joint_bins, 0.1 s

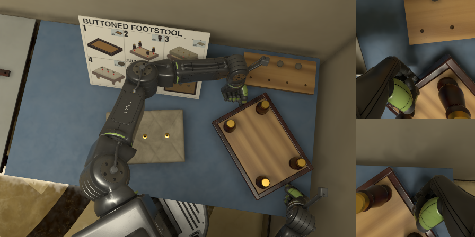R joints 24 11 -26 95 19 -89 99, 512 -71 61, 7 69 -72, 48 -66 -58, 0, tips 21 44 80, 15 63 128, 7 44 75, -10 40 66, -22 39 60. L joints 54 44 -64 71 81 -75 103, 528 245 58, -6 -79 -61, -9 -60 79, 0, tips 21 -44 81, 14 -70 129, 6 -44 74, -10 -40 66, -22 -39 60. Torso joints 453. Base. Camera 192 134 1236, 9 15 -98, 87 -50 0

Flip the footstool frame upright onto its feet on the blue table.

129 128 134 127 137 131 125 0 128 128 128 128 128 128 128 128 128 128 128 128 128 128 128 131 125 131 124 131 126 123 0 128 128 128 129 130 127 128 128 128 128 128 128 128 128 128 128 128 128 128
